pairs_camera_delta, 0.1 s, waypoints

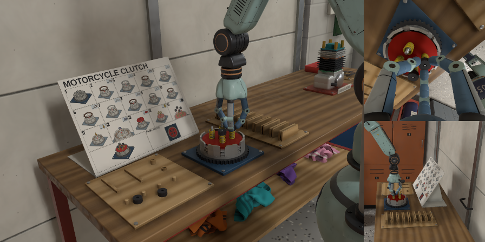R 150 12 1014, 6 93 37, 75 20 -63, 18, tips 0 -16 147, 16 9 147, -15 8 146. Base. Camera 1334, -6 -93 -37

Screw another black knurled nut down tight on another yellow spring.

position x=+0 y=-1 z=-1 rotation rx=-0.3 ry=-5.1 rz=-2.0 grip=-14 thumb thumb_x=+0 thumb_y=+1 thumb_z=-1 index index_x=-2 index_y=-1 index_z=-1 middle middle_x=+1 middle_y=-1 middle_z=-1 | base forward=+0 left=+0 turn_left=+0.0
